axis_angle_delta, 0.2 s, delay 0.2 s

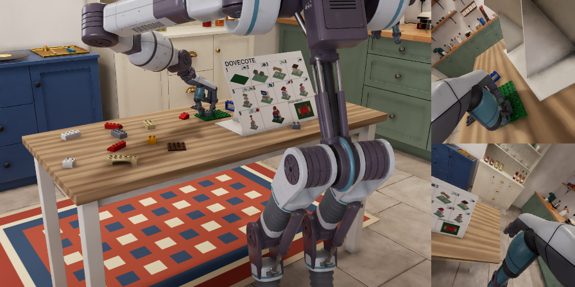R 404 -489 352, 0 0 -100, 100 0 0, 119, tips 21 -14 152, 30 130 154, 6 130 155. L 671 154 31, 1 -1 -100, -37 93 -2, 12, tips 21 -36 153, 23 -81 154, 9 -55 79. Base. Camera -1159 609 594, 90 -25 -35, -26 -97 0

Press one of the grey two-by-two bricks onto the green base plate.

right position: 0.1 0.0 0.0; rotation: -0.11 0.99 -0.01 0.1
left position: 0.0 0.0 -0.4; rotation: 0.52 0.85 -0.09 0.2; gripper: 1.1; thumb: 0.0 0.1 0.0; index: 0.0 0.0 0.0; middle: 0.0 0.0 0.0
base: 0.0 0.0 0.0
